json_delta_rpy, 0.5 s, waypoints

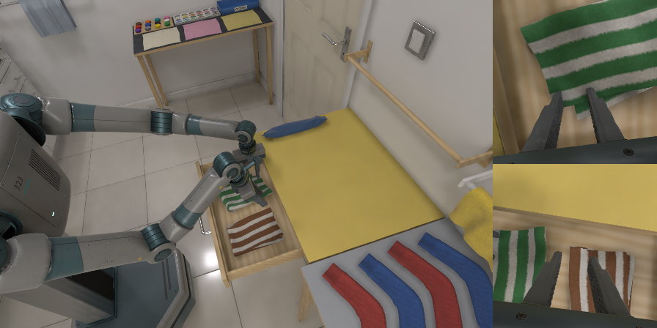R 719 -48 758, 38 -1 -93, -1 -100 0, 40. L 734 130 664, 0 -9 -100, -100 1 0, 36. Base. Camera 582 -583 1641, 12 63 -77, 95 -29 -9

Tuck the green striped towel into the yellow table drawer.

{"right": {"position": {"x": 0.4, "y": 0.1, "z": -0.5}}, "left": {"position": {"x": -0.1, "y": 0.3, "z": -3.3}, "rotation": {"roll": 0.4, "pitch": -0.3, "yaw": 0.0}, "grip": 0.25}, "base": {"forward": 0.2, "left": 0.0, "turn_left": 0.0}}
